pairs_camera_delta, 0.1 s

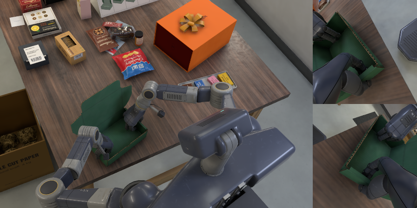R -98 103 1713, 1 39 92, -75 62 -25, 11, tips 15 33 124, 22 58 123, 6 59 122, -10 42 51, -22 42 51. L -249 231 1618, -36 65 67, -71 28 -65, 4, tips 16 -33 124, 22 -52 122, 7 -53 121, -10 -43 56, -22 -42 51. Base. Camera 1496, 10 -56 -82

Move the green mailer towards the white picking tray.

R: position x=-2 y=-2 z=+3 rotation rx=+0.0 ry=+0.0 rz=-0.1 grip=-10 thumb thumb_x=+2 thumb_y=+18 thumb_z=-6 index index_x=+0 index_y=+0 index_z=+0 middle middle_x=+0 middle_y=+1 middle_z=+0 ring ring_x=+0 ring_y=+1 ring_z=+5 little little_x=+0 little_y=+0 little_z=-1 | L: position x=-2 y=-2 z=+3 grip=-4 thumb thumb_x=+5 thumb_y=-41 thumb_z=-22 index index_x=-2 index_y=+13 index_z=-5 middle middle_x=-2 middle_y=+12 middle_z=-6 ring ring_x=+0 ring_y=+0 ring_z=+0 little little_x=+0 little_y=+1 little_z=+0 | base forward=+0 left=+0 turn_left=+0.0
